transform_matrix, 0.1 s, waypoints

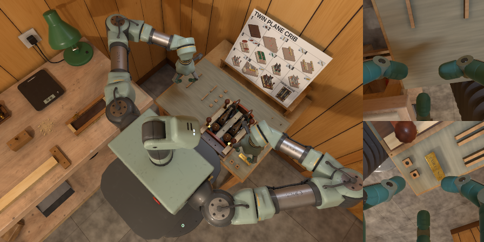R 343 -174 151, 0 0 -100, 52 -85 0, 50, tips 0 -33 147, 28 16 146, -29 17 147. L 427 286 151, 0 0 -100, 34 -94 0, 40, tips 0 28 133, 24 -14 132, -24 -14 133. Base. Camera -53 -159 1153, 28 27 -92, 70 -72 0
right matrix: 0.851 0.525 -0.001 0.343 0.525 -0.851 -0.005 -0.174 -0.004 0.003 -1.000 0.151; gripper: 0.050; thumb: 0.000 -0.033 0.147; index: 0.028 0.016 0.146; middle: -0.029 0.017 0.147
left matrix: 0.939 0.344 -0.003 0.427 0.344 -0.939 0.000 0.286 -0.003 -0.001 -1.000 0.151; gripper: 0.040; thumb: 0.000 0.028 0.133; index: 0.024 -0.014 0.132; middle: -0.024 -0.014 0.133
base: 0.000 0.000 0.000

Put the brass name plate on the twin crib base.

right matrix: 0.534 0.845 -0.001 0.340 0.845 -0.534 -0.005 -0.184 -0.005 0.002 -1.000 0.137; index: 0.029 0.016 0.146
left matrix: 0.939 0.344 -0.003 0.427 0.344 -0.939 -0.001 0.286 -0.003 0.000 -1.000 0.151; gripper: 0.039
base: 0.000 0.000 -0.001
